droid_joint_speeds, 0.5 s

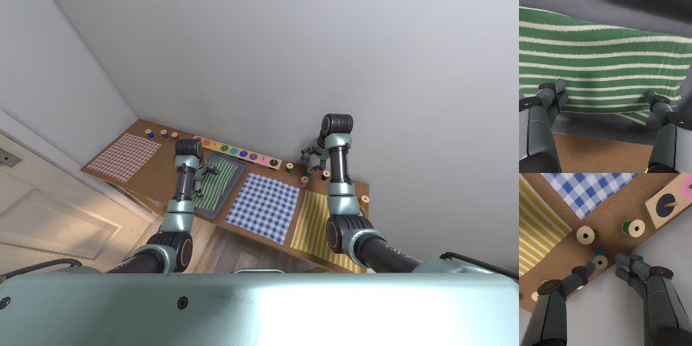R joints 27 0 89 5 -109 -33, 568 -219 102, 12 8 -99, 81 56 14, 28, tips 0 -23 146, 12 22 147, -12 22 147. L joints 19 0 86 0 -105 -16, 518 234 20, 0 -1 -100, -96 28 -1, 112, tips 0 66 145, 12 -63 147, -12 -63 147. Torso joints 725. Base. Head 0 56. Camera 124 -1 694, 56 0 -83, 0 -100 0

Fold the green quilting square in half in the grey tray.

[0.00, 0.00, 0.00, 0.00, 0.00, 0.00, 0.78, 0.000, 0.000, 0.000, 0.000, 0.000, 0.000, 0.000, 0.000, 0.000, 0.05, -0.01, -0.07, -0.02, 0.01, -0.21, 0.20, 0.000, -0.011, 0.003, 0.000, 0.008, 0.002, 0.000, 0.010, 0.002, 0.000, 0.000, 0.000, 0.000, 0.00, 0.00]
